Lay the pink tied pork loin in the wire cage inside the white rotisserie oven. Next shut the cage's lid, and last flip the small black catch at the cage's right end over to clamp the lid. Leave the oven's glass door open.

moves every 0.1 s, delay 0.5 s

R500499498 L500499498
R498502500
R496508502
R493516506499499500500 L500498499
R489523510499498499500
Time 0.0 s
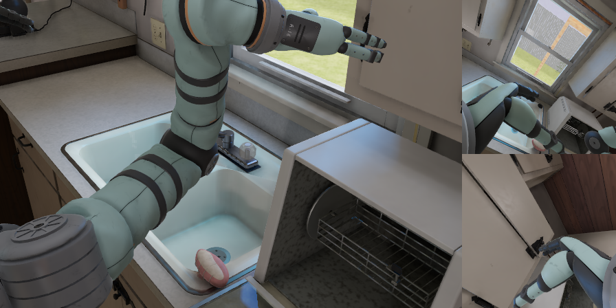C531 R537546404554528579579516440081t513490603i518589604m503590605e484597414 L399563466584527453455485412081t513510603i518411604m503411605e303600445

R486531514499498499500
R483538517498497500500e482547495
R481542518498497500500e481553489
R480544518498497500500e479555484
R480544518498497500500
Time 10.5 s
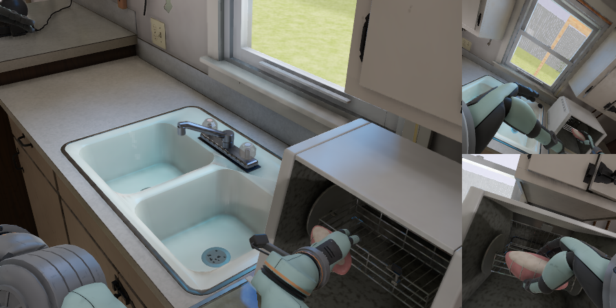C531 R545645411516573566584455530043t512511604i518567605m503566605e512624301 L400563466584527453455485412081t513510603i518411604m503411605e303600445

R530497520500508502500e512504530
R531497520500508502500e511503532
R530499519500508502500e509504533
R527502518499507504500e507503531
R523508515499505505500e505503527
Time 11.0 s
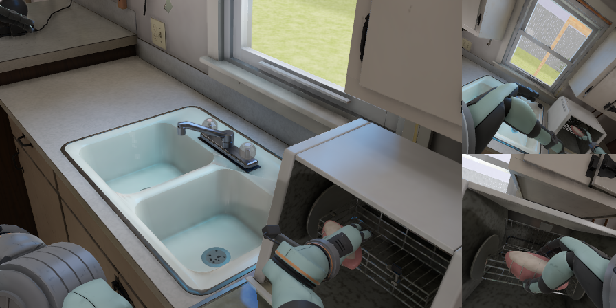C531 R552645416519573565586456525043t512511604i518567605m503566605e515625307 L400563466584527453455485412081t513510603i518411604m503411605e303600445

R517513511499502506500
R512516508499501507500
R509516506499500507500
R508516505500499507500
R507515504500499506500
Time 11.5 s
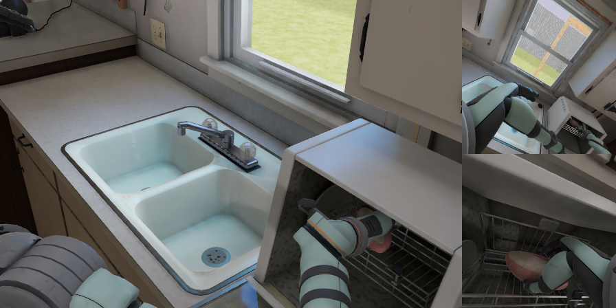C531 R570647428523576561592462511043t512511604i518567605m503566605e521627327 L400563466584527453455485412081t513510603i518411604m503411605e303600445

R505512503499499504500
R502509502499498503500
R500506500500498502500
R499502499
hold
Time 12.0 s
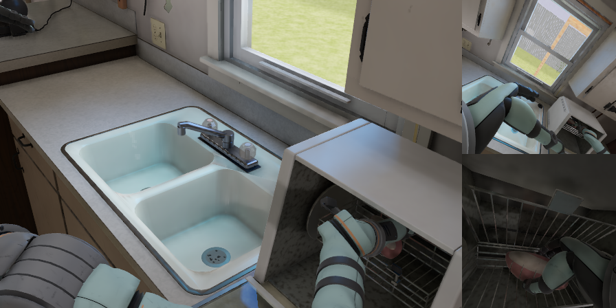C531 R577658433513579560596475512043t512511604i518567605m503566605e522628334 L400563466584527453455485412081t513510603i518411604m503411605e303600445

hold
hold
Rt501511499i499494500m501496499
R499500498t500504500i500498500m500499500
R500499498t500499500i500501500m500501500
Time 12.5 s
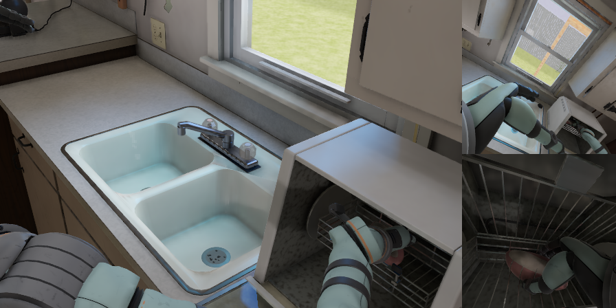C531 R578662433509580560597479514042t513512604i518567605m503566605e522628336 L399563466584527453455485412081t513510603i518411604m503411605e303600445

R500498498t500499500i500501500
R500498497t500498500i500502500m500502500
R499496497500501500500t500498500i500502500m500502500
R497491497500504501500t500495500i500506500m500507500
R495486496501507502500t500490500i500510500m500511500
R491481492502509499500t500489500i500510500m500512500e499501494
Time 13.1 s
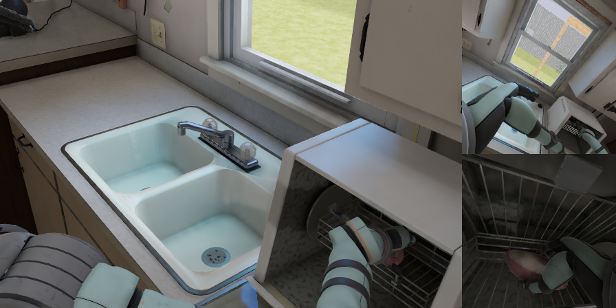C531 R578662433509580560597479514045t513510605i518569605m503567605e522627336 L400563466584527453455485412081t513510603i518411604m503411605e303600445

R488477489503510494500e497505490
R486474487504510490500t500497500e494510489
R486475486504508486500e492513489
R487477487504507484500e491513489
R489480488505506484500
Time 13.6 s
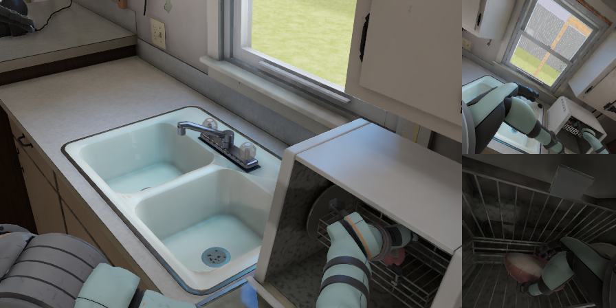C531 R578658432512579560598480507062t513502605i518577606m503576606e522628334 L400563466584527453455485412081t513510603i518411604m503411605e303600445

R492485490504503483500
R495489492504501483500
R498492493504500483500
R499493493503500483500e495506493
R499493493503500482500e496504494
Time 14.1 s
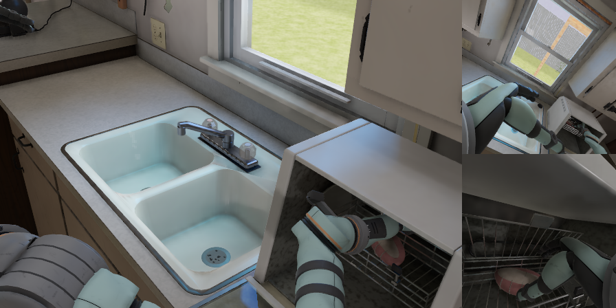C531 R572645425539569561591459489072t513497605i518581605m503581605e518633327 L400563466584527453455485412081t513510603i518411604m503411605e303600445

R499494493503499482500e495505495
R499493494503499483500e495505496
R499494494503500483500e496505498
R502494497503500484500
R506493502503500487500
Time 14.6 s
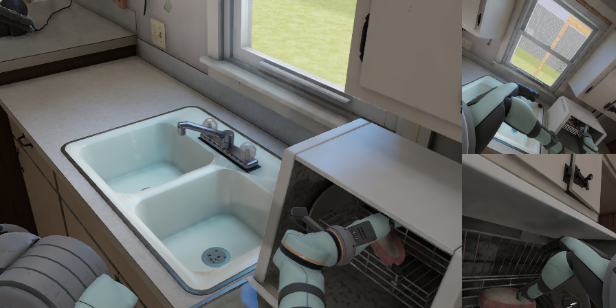C531 R571640421557551564575436484072t513497605i518581605m503581605e515637324 L400563466584527453455485412081t513510603i518411604m503411605e303600445

R509494507502500492500
R511495509501500496500
R510495508
R507495507501500499500
R503496503
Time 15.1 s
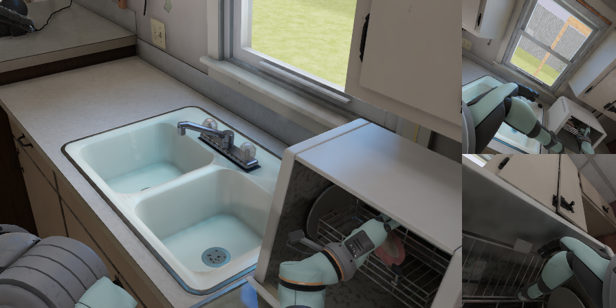C531 R572636419570525567549415480072t513497605i518581605m503581605e513640323 L400563466584527453455485412081t513510603i518411604m503411605e303600445

hold
R499498499
hold
Rt500502500i500498500m500498500
Rt500508500i500492500m500492500
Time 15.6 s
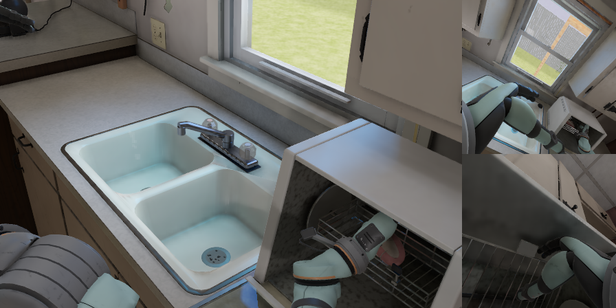C531 R578634424571519568544413479072t513497605i518581605m503581605e514640329 L400563466584527453455485412081t513510603i518411604m503411605e303600445

R499499498t500511500i500488500m500489500
R499499497t500511500i500489500m500488500
R499499497499500500500t500510500i500489500m500488500
R499499498t500510500i500488500m500488500
R499500498t500510500i500495500m500494500
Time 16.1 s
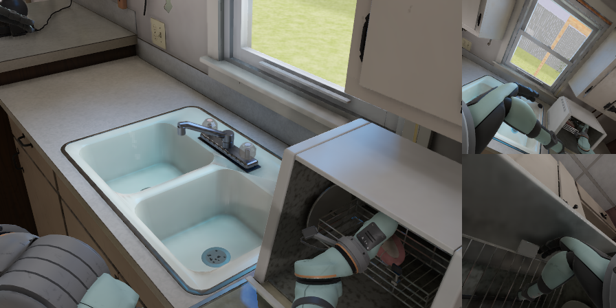C531 R578634424571519568544413479066t513500605i518579605m503579606e514640329 L400563466584527453455485412081t513510603i518411604m503411605e303600445

R499500498t500504500i500494500m500495500
R498500497t500503500
R496504495t500504499i499496499m500497499
R493508494t501517496i499489497m500493498
R491510494t500502500i499500500m500499500
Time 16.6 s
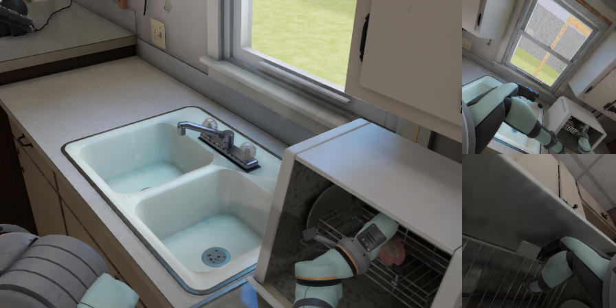C531 R578635423571520567544413479033t513515605i518561606m503561606e514639328 L400563466584527453455485412081t513510603i518411604m503411605e303600445

R491511494500500501500i500503501e497503495
R491513494499500502500m500503501
R491513494498500502500
R490512493496500503500
R489509493495500505500
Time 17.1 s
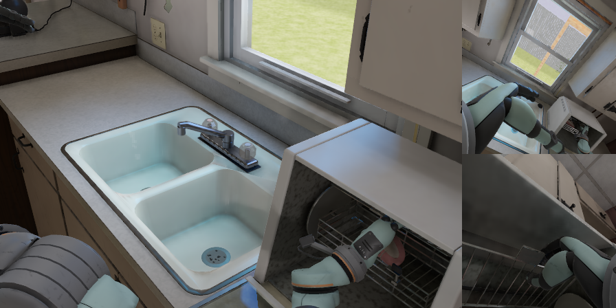C531 R575639421571520567544413479015t513527603i517553604m503556604e512641326 L400563466584527453455485412081t513510603i518411604m503411605e303600445

R488505493493500508500
R488502493491500510500
R488502492491500510500
R488503493491500509500
R489504493491500509500e504489490
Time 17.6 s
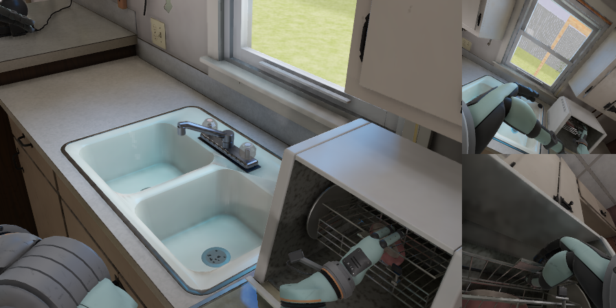C531 R571646418570526566548414483025t513520605i517559605m503558605e511643323 L400563466584527453455485412081t513510603i518411604m503411605e303600445

R490504491491499508500
R492500486489495508500
R495496482488493508500
R497497483488492507500
R499501486489492506500
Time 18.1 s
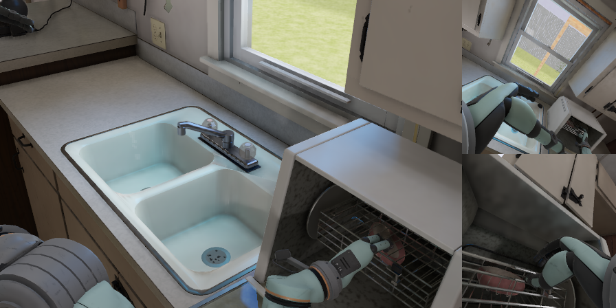C531 R564650414563551559564423498026t513520605i517559605m503558605e511638315 L400563466584527453455485412081t513510603i518411604m503411605e303600445

R502504490491494505500e508469493
R503503495494497503500e506480498
R501501498e503491500
Re501497500
R499498499500500500500
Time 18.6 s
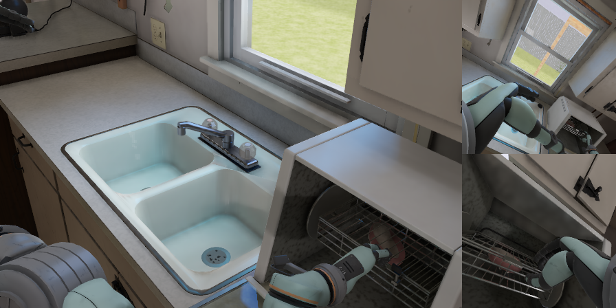C531 R562651406548570553572435522026t513520605i517559605m503558605e515621305 L400563466584527453455485412081t513510603i518411604m503411605e303600445

hold
R500498499
R503498502
R507498505
R509498507
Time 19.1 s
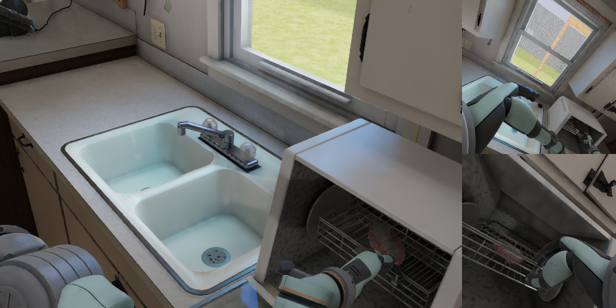C531 R563653404544575550573438528026t513520605i517559605m503558605e517615305 L400563466584527453455485412081t513510603i518411604m503411605e303600445

R509498507
R508498507
R508499506
R507499504m500503501
R506500500m500504501
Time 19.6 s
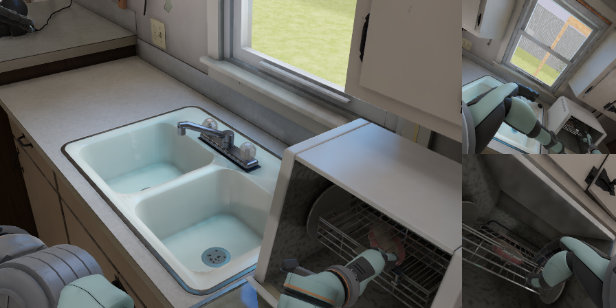C531 R566653406544574550574438527026t513520605i517559605m503558605e518616307 L400563466584527453455485412081t513510603i518411604m503411605e303600445

R505500497
R505499494m500504501
R505498492m499504501
R506499491m499505501
R507499489
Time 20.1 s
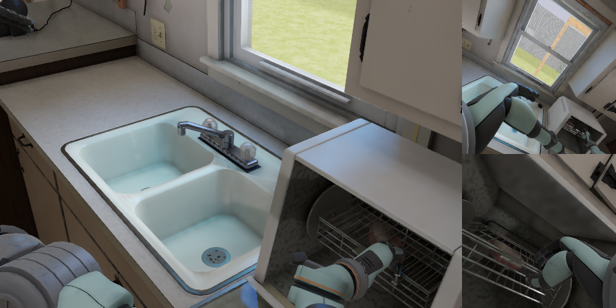C531 R569653409544574550573438528025t513520605i517559605m504557605e519616310 L399563466584527453455485412081t513510603i518411604m503411605e303600445

R509499488 L501498496
R509500488m497506502e500494497
R508500488m496508502 L504497494
hold
Rm495508501
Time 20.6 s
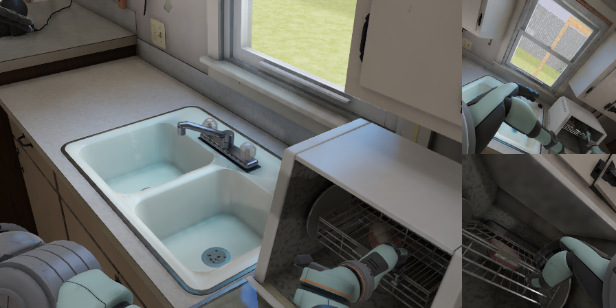C531 R570653408544575550573438528025t513520605i517559605m505556605e519615309 L399563467584527453455485412081t513510603i518411604m503411605e303600445

R507500490m495509501
R504500493m494509501
R499500499
R496499504m494507500
R494498506
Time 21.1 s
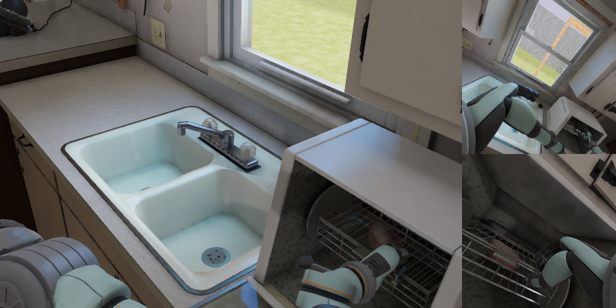C531 R571653407543575551573438529025t513520605i517559606m506557605e519613308 L398564467584527453455485412081t513510603i518411604m503411605e303600445

R496498504
R497498503
Rm500501501
R498498501m502498500 L498499500
R498497500t500497500i500503500m503498500
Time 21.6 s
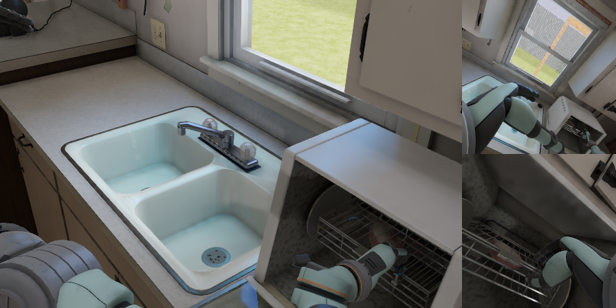C531 R569653409544574550573438528027t513520605i517559606m501562606e519616309 L400563466584527453455485412081t513510603i518411604m503411605e303600445

R497493497t500491500i500509500m503504499 L500498497
R495488496t500486500i500514500m502510500
R489486492501500499500t500482500i500517500m501515500e499490491
R482485487502500497500t500481500i500518500m501517500
R474488480504499494500t500482498i500517498m500518499 L498499500
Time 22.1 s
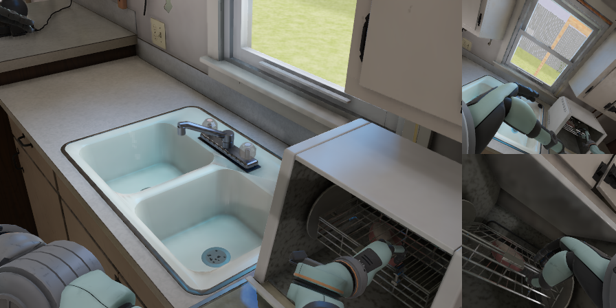C531 R568653410544575550573438528028t513520605i517559606m501563606e520617311 L399563466584527453455485412081t513510603i518411604m503411605e303600445

R469491475506499492500t500488498i500511498e480512471
R467493473506500492500e477514470
R468493473506500492500m500502500e475513470
R473494477505500493500e477511475
R478495482504499494500e480508481
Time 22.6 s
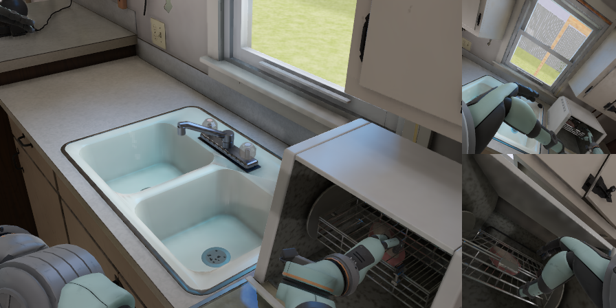C531 R561647405547571553570434526075t513496605i518584606m503583606e517615303 L400563466584527453455485412081t513510603i518411604m503411605e303600445

R484497487503499496500e485505486
R490497491502500498500e491502491
R495498496
R498499499501500499500
hold
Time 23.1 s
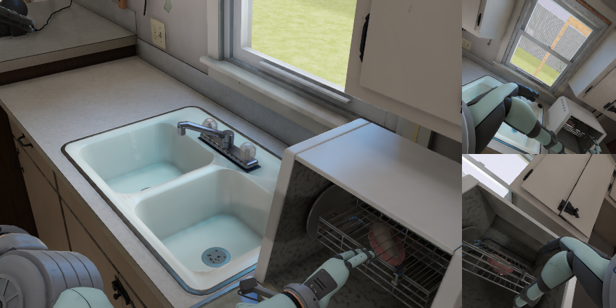C531 R546643392555559559561423520081t512489603i518589604m503590605e505620289 L400563466584527453455485412081t513510603i518411604m503411605e303600445

hold
R500498499
hold
hold
hold
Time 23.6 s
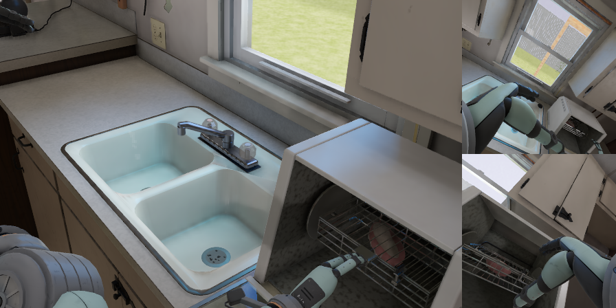C531 R543643390557556561559421518081t513489603i518589604m503590605e502621287 L400563466584527453455485412081t513510603i518411604m503411605e303600445

hold
hold
hold
hold
hold
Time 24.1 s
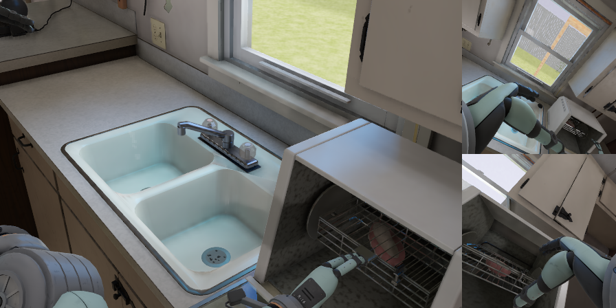C531 R543643390557556561559421518081t513489603i518589604m503590605e502621287 L400563466584527453455485412081t513510603i518411604m503411605e303600445

hold
hold
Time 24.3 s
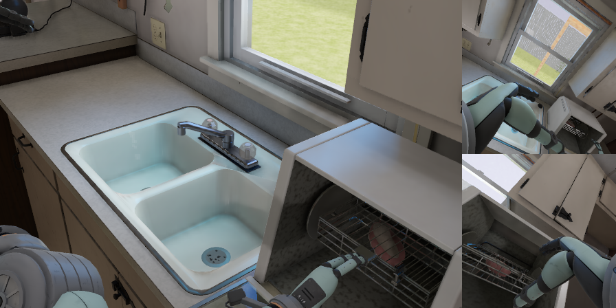C531 R543643390557556561559421518081t512489603i518589604m503590605e502621287 L400563466584527453455485412081t513510603i518411604m503411605e303600445

hold
hold
hold
hold
hold
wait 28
done
